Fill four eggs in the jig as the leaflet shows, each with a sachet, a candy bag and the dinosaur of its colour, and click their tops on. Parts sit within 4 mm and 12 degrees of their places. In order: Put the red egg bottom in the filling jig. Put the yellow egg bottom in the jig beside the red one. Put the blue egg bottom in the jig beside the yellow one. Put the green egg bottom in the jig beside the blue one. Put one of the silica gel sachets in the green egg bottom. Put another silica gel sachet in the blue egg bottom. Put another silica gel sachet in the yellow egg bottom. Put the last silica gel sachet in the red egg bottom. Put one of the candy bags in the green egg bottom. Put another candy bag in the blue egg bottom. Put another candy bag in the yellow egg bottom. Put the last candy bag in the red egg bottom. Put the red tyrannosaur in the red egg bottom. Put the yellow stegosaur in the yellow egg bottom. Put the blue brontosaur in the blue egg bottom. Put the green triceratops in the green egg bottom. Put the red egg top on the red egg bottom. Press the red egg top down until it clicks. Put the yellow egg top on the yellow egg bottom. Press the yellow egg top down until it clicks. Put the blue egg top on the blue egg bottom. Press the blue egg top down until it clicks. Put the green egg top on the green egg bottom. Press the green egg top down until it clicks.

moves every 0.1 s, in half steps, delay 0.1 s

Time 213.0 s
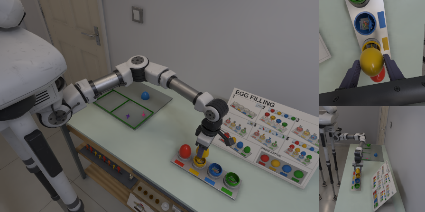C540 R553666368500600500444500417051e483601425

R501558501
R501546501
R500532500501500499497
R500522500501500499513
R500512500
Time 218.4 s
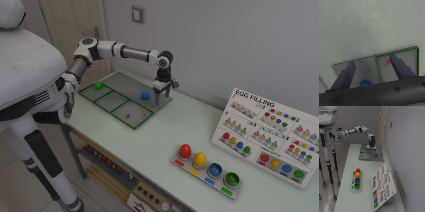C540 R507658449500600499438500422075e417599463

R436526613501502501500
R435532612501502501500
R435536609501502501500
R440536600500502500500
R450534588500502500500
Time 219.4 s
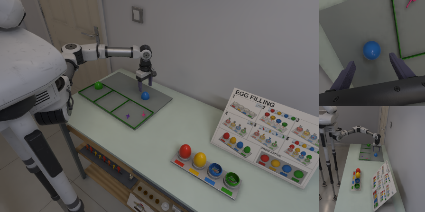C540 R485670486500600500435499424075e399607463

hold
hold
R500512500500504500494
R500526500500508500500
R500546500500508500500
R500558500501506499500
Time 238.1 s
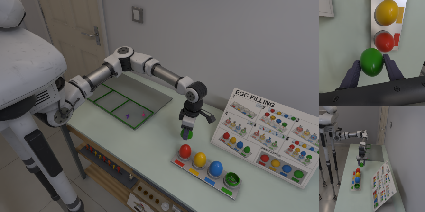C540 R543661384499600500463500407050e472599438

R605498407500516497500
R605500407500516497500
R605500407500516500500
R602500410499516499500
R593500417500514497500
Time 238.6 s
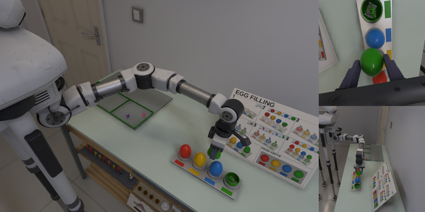C540 R569661360499600500450499413050e493603408

R582500429500512497500
R562500446500510497500
R544500465
R525500485501504499500
hold
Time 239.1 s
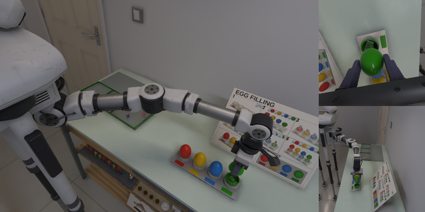C540 R583661347499600500444499417050e500606381

hold
hold
hold
R501514501
R504530501
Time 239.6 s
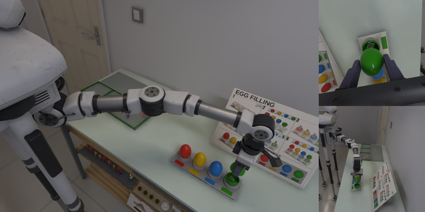C540 R584662348500600500444500417050e500607380

R504550501
R504560501
R501558501
R501544501
R500530500
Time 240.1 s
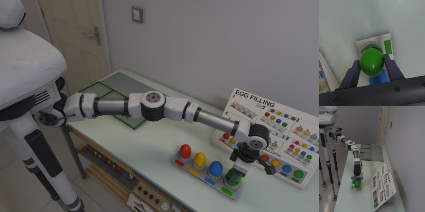C540 R584674348500600500444500417052e500613380

R500522500500500500513
R500512500
hold
hold
hold
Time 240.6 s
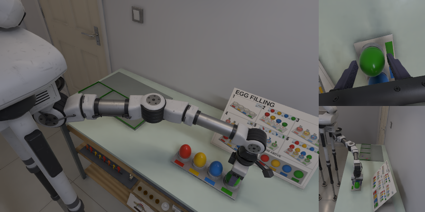C540 R584677348500600500444500417065e501615380

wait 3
R500488500
R499476501
R499460501
R499454501500500500460
R500458497500500500460
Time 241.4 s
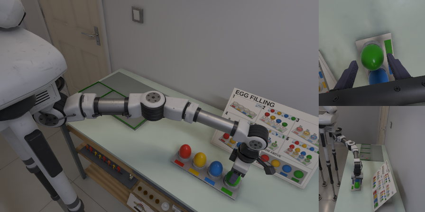C540 R584671348500600500444500417065e500611381

R499470499500500500460
R499484499
R500494500500500500460
hold
R500500500500500500481
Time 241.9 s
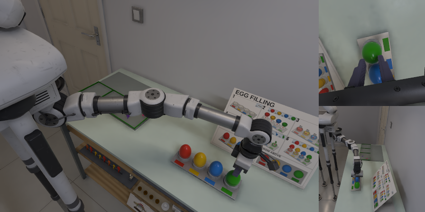C540 R584666348500600500444500417023e500609380

hold
hold
hold
R500504500
R500510500
R500514500
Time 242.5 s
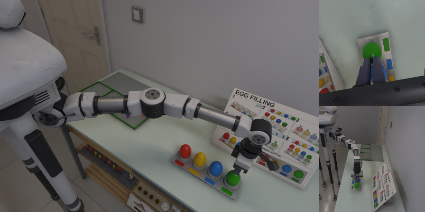C540 R584667348500600500444500417007e500610381

R500516500
R500518500
R500524500
R500526500
hold
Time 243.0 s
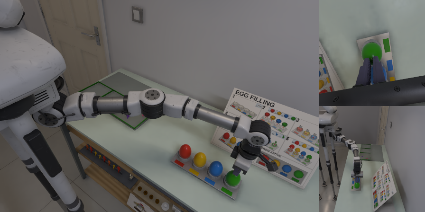C540 R584668348501600500444500417007e500610381

hold
R501510501
R500492500
R497460497
R494424492500500500540
R487400479499500499540
R478396465500500500540
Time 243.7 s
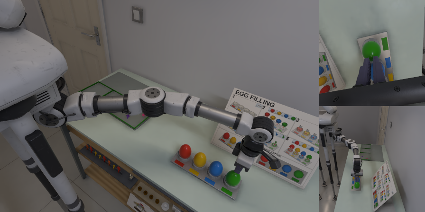C540 R584658347500600500444500417007e500604380

R474406461500500500540
R474420461500500500540
R480444472500500500540
R487464479499500501540
R493484490499500501540
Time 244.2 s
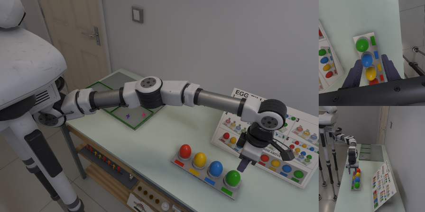C540 R578638338501600500444501417047e498595378

R497494497500500500540
R500500500500500500540
R500500500500500500539
hold
hold
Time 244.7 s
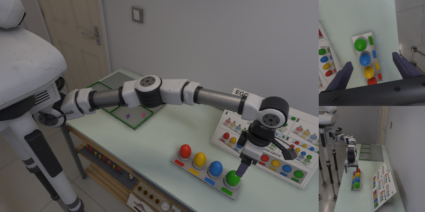C540 R577637338500600500444500417087e498594378

hold
hold
hold
hold
hold
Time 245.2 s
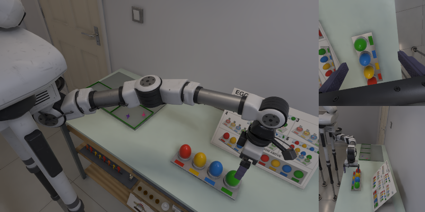C540 R577637338500600500444500417110e498594378

hold
hold
hold
hold
hold
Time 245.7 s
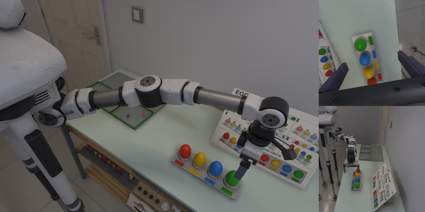C540 R577637338500600500444500417110e498594378

done
